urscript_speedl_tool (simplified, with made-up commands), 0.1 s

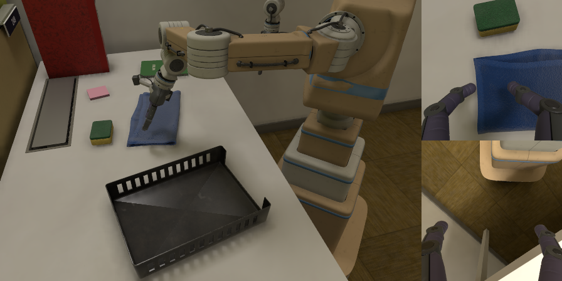R 239 599 1231, 0 100 0, -50 0 -87, 126, tips 0 -74 146, 0 74 147. L -202 595 820, -43 90 0, 1 0 100, 47, tips 0 32 146, 0 -31 147. Camera 672, 0 64 77, 100 0 0

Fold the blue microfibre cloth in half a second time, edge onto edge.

right: speedl(in_tool([0.000, 0.000, 0.000, 0.00, 0.00, 0.00]), a=5)
right: rq_move(0)
right: set_thumb([0.000, 0.000, 0.000])
right: set_index([0.000, 0.000, 0.000])
left: speedl(in_tool([-0.007, -0.048, 0.030, 0.01, -0.03, -0.09]), a=5)
left: rq_move(158)
left: set_thumb([0.000, 0.000, 0.000])
left: set_index([0.000, 0.000, 0.000])
